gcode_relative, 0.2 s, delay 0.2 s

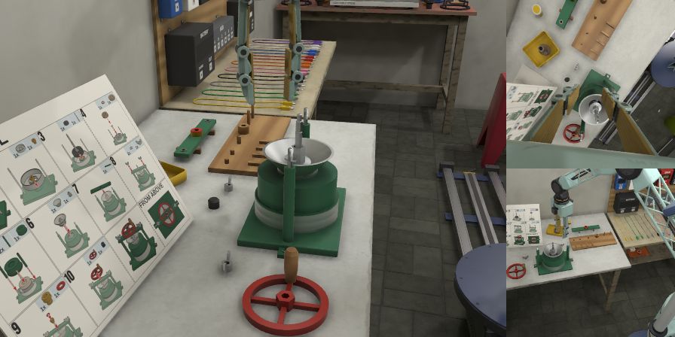R 733 518 226, -1 1 -100, -92 -39 1, 60. Camera 560 1462 517, 19 -88 -43, -98 -21 -1

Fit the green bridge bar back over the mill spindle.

G91 G1 X29.0 Y-31.5 Z-18.6 A0.0 B0.1 C-3.2 S59.8
